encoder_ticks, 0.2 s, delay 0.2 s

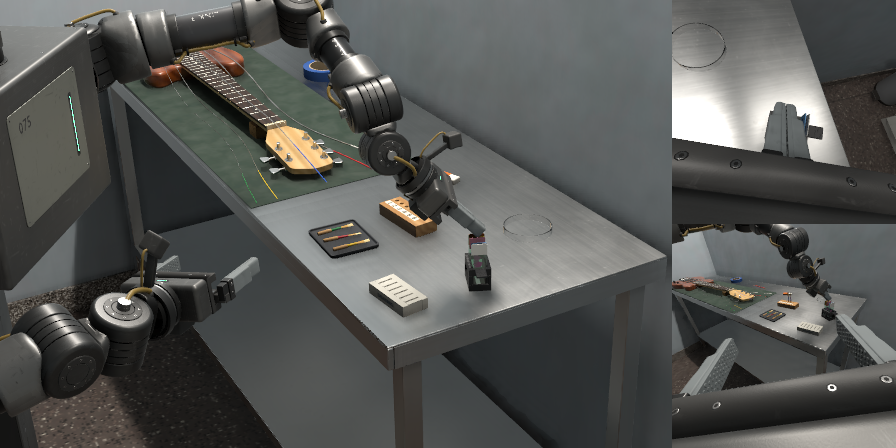R joints 31 67 -31 130 -27 22 -116, 429 -179 258, 20 97 -11, 97 -19 15, 110. L joints 100 27 -124 89 -49 -33 -17, 720 279 96, 69 17 -71, 24 -97 0, 0. Torso joints 691. Camera 900 -1366 959, -22 86 -46, 97 22 -5
2398,2806,1694,3527,1739,2296,723,110,3191,2352,639,3055,1494,1668,1853,0,691

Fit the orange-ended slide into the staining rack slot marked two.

2397,2806,1694,3527,1739,2295,723,110,3191,2352,639,3054,1494,1669,1852,28,691
